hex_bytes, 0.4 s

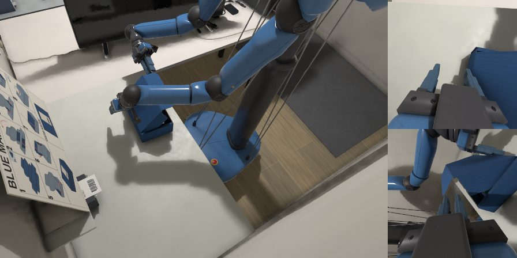R -96 914 850, 45 17 -88, -59 79 -15, 16. L -223 998 687, -37 87 31, 85 18 50, 60. Base. Camera 1877, 9 85 52, 99 -11 0

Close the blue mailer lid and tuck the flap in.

8FE6CC8033C03CD3249D38008008008008008005C8800800800
